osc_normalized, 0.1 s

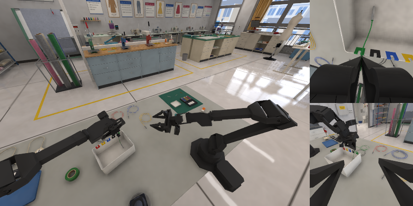R 287 -194 211, 54 77 -35, 81 -59 -4, 66. L 392 31 104, 42 -3 -91, -30 94 -17, 0. Camera -82 -35 679, 70 -32 -63, -41 -91 0

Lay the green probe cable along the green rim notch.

[0.000, 0.000, 0.000, 0.000, 0.000, 0.000, -1.00, 0.001, -0.004, -0.005, 0.000, 0.000, 0.000, 1.00]
